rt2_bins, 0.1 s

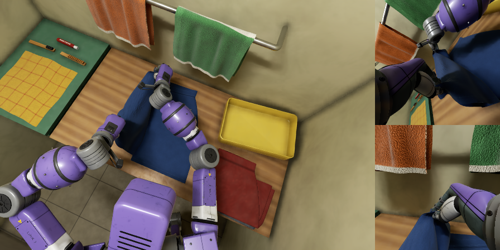R 836 -127 168, 58 29 -76, 71 -63 31, 0, tips 14 38 125, 22 51 126, 2 49 125, -13 47 121. L 562 61 225, 29 26 -92, -81 57 -9, 0, tips 16 -36 125, 22 -51 126, 7 -52 126, -12 -47 122. Base. Camera 278 -135 987, 32 -10 -94, -16 -99 5

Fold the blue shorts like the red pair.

0 127 127 127 130 127 130 255 128 128 128 128 128 128 128 128 128 128 128 128 126 125 121 129 130 125 255 128 128 128 128 128 128 128 128 128 128 128 128 128 128 128
